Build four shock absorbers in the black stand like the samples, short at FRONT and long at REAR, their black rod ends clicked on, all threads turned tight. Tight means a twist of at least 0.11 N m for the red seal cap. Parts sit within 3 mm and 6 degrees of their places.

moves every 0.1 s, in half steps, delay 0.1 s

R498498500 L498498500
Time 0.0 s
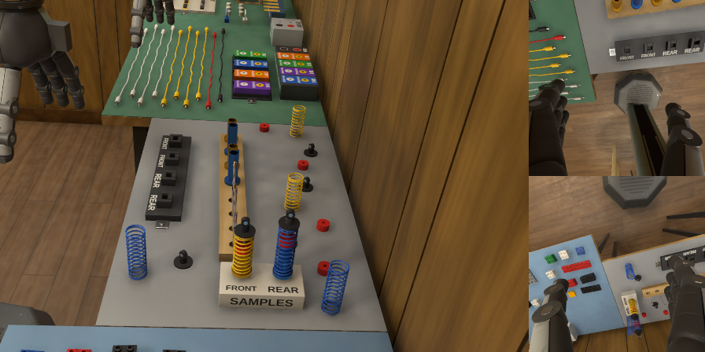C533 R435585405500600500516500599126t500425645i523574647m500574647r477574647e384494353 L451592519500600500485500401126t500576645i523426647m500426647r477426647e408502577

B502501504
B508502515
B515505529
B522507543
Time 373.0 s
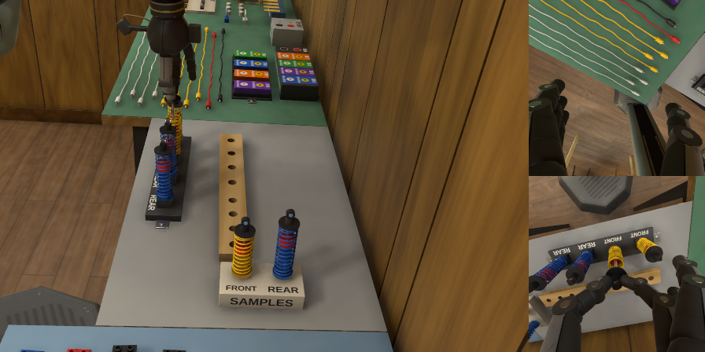C533 R466612491504600503511497599008t500485645i523578645m500512646r477577645e490514426 L434592592500600500547500411126t500576645i523426647m500426647r477426647e365502614

hold
hold
hold
R498500498
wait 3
R498510498
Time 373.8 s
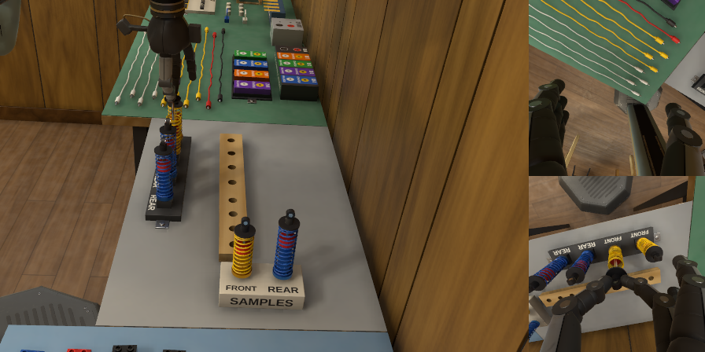C533 R466613491504600503511497599008t500485645i523578645m500512646r477577645e490514426 L433592592500600500547500411126t500576645i523426647m500426647r477426647e365502614

R496522498
R496532498
R496536498
R498534498e507518512
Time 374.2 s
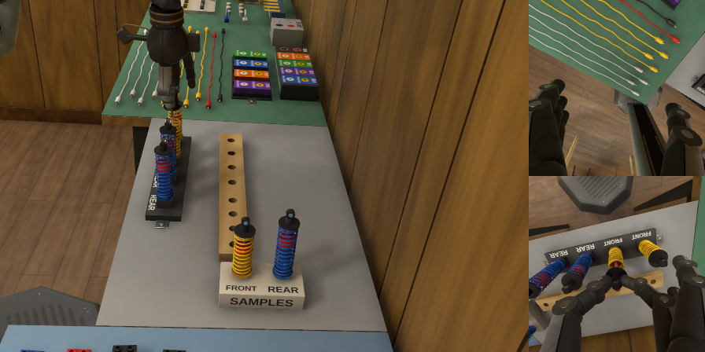C533 R466619491504600503511497599008t500485645i523578645m500512646r477577645e491519429 L433592592500600500547500411126t500576645i523426647m500426647r477426647e365502614

R498528498t500507497m500488495
R498520498
R496512500
R498506498
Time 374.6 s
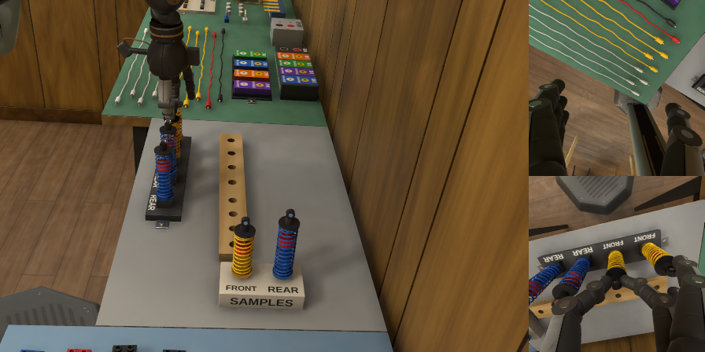C533 R466624491504600503510497599008t500485645i523578645m500511646r477577645e492521430 L433592592500600500547500411126t500576645i523426647m500426647r477426647e365502614

hold
hold
hold
R498500500t500504499m500494498
Rt500501500m500499500
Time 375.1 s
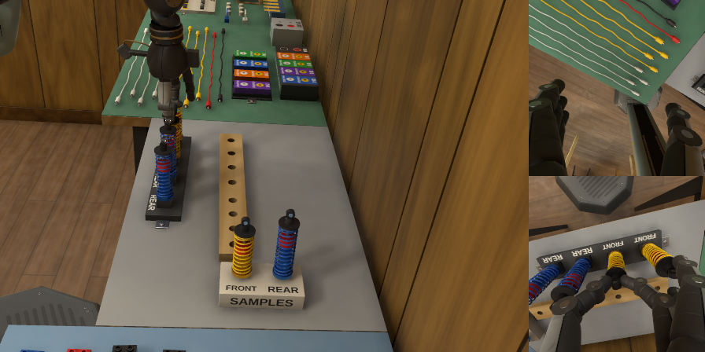C533 R466624491505600503511497599008t500485645i523578645m500511646r477577645e492521430 L433592592500600500547500411126t500576645i523426647m500426647r477426647e365502614

Rt500499500m500501500
Rt500499500
Rt500498500m500501500
Rm500501500
R498498498t500494500i500502499m500506500r500502499
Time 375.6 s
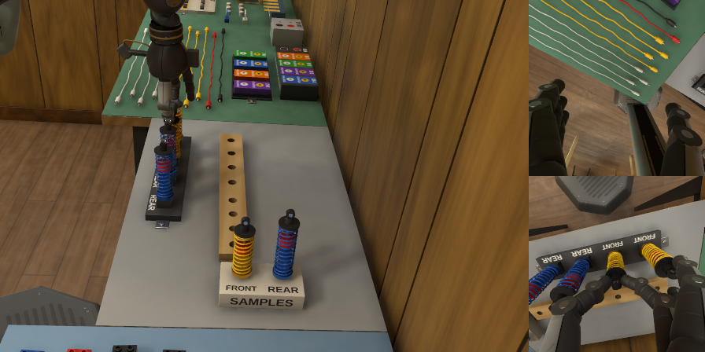C533 R466624491505600503511497599012t500484645i523578645m500513646r477577645e492521431 L433592592500600500547500411126t500576645i523426647m500426647r477426647e365502614

R498496498t500490499i500513493m500511500r500512494
R500484498t500488499i500514492m500514500r500514492
R500468498t500489499i500514492m500512500r500514492
R498448498t500489500i500511492m500511500r500513491
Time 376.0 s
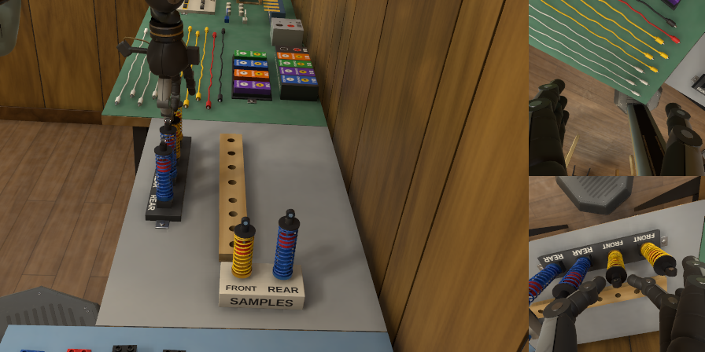C533 R466621491504600503511497599035t500473645i523591638m500525646r477590638e492519429 L434592592500600500547500411126t500576645i523426647m500426647r477426647e365502614

R498434496t500489500i500510492m500511500r500510493
R500428498t500490500i500508493m500510500r500509493e481454479
R500428498i500506495e477454481
R500434498e479460483
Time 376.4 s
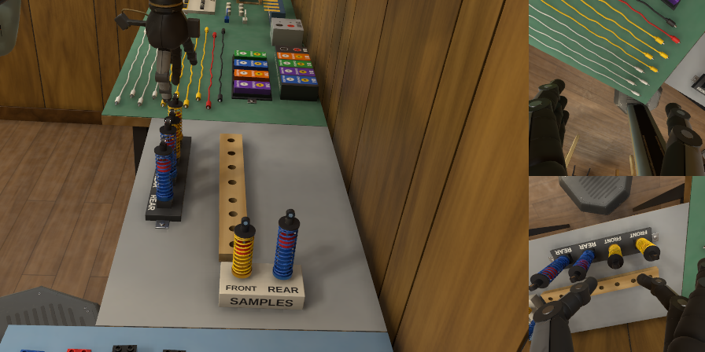C533 R466606491505600503511496599056t500463645i523601630m500536647r477601630e488510425 L433592592500600500547500411126t500576645i523426647m500426647r477426647e365502614

R498446498e479462487
R498462498e480464493
R500476498e484474497
R500488500e492488500
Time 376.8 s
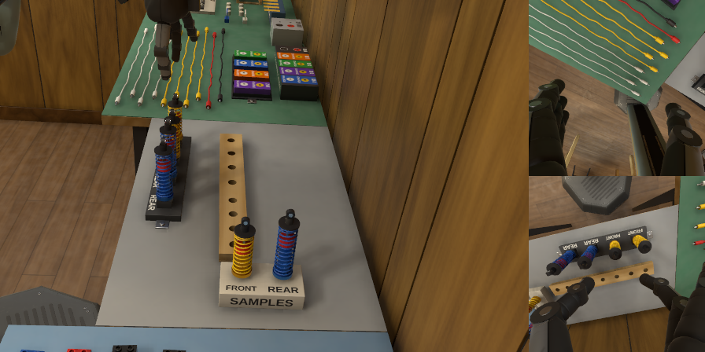C533 R466598491505600503511496599059t500461645i523603629m500538646r477602630e484504422 L433592592500600500547500411126t500576645i523426647m500426647r477426647e365502614

hold
R498500498
hold
hold
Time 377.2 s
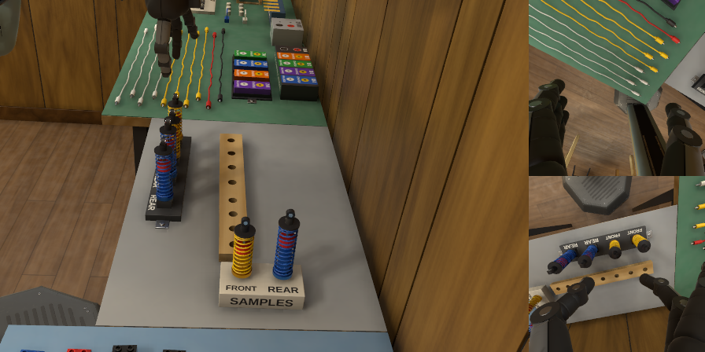C533 R466597491504600503511497599059t500461645i523603629m500538646r477602630e483502422 L434592592500600500547500411126t500576645i523426647m500426647r477426647e365502614

hold
hold
hold
hold
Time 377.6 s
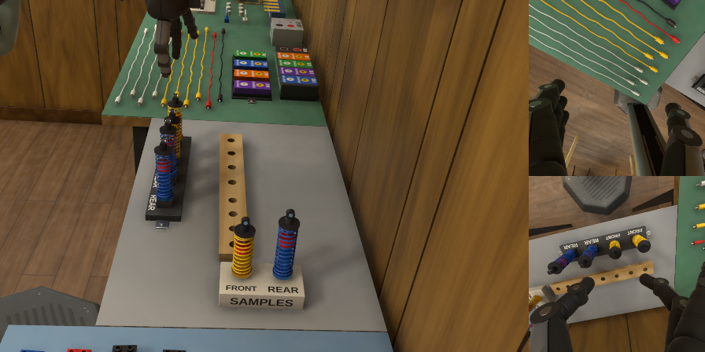C533 R466597491504600503511496599059t500461645i523603629m500538646r477602630e483502422 L433592592500600500547500411126t500576645i523426647m500426647r477426647e365502614

hold
hold
hold
hold
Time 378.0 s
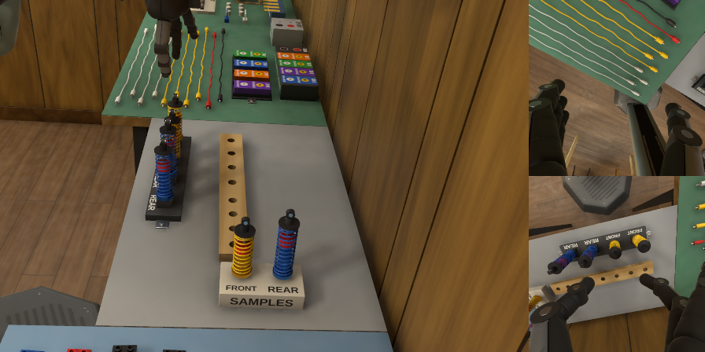C533 R466597491504600503511496599059t500461645i523603629m500538646r477602630e483502422 L433592592500600500547500411126t500576645i523426647m500426647r477426647e365502614

done
